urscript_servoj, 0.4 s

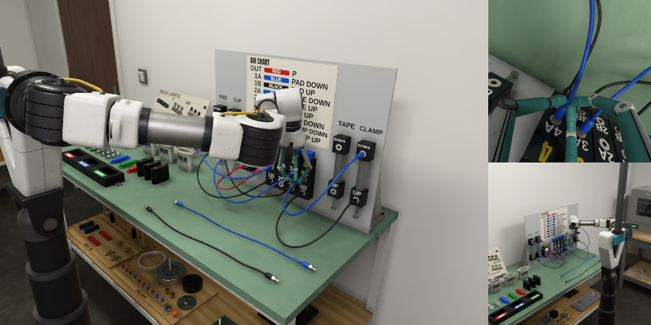R joints 78 46 -82 88 72 -79 -48, 708 -296 139, 24 0 -97, -2 100 0, 4, tips 0 -11 199, 5 5 199, -4 5 199. Torso joints 494. Base. Camera -223 -933 668, 67 63 -38, 69 -72 1
servoj([1.3551, 0.7948, -1.4276, 1.5307, 1.2574, -1.3747, -0.8447])
rq_move(249)
set_thumb([0.000, -0.011, 0.199])
set_index([0.005, 0.005, 0.199])
set_middle([-0.004, 0.005, 0.199])
set_torso([0.494])
set_base([0.000, 0.000, 0.0000])

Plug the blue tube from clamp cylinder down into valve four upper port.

servoj([1.3557, 0.7942, -1.4257, 1.5284, 1.2551, -1.3700, -0.8466])
rq_move(220)
set_thumb([0.000, -0.017, 0.199])
set_index([0.015, 0.008, 0.199])
set_middle([-0.019, 0.009, 0.200])
set_base([0.000, 0.000, 0.0003])
